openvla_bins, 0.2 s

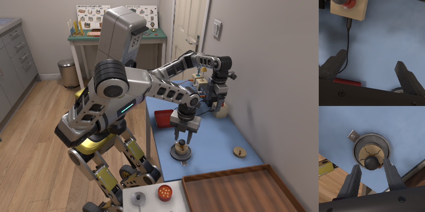R 97 138 796, -3 81 58, 91 27 -32, 41. L 268 -14 942, -3 81 58, 19 58 -79, 90. Base. Camera 663, 3 -81 -58

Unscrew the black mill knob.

127 134 132 127 148 142 95 128 128 128 128 128 128 209 128 128 128
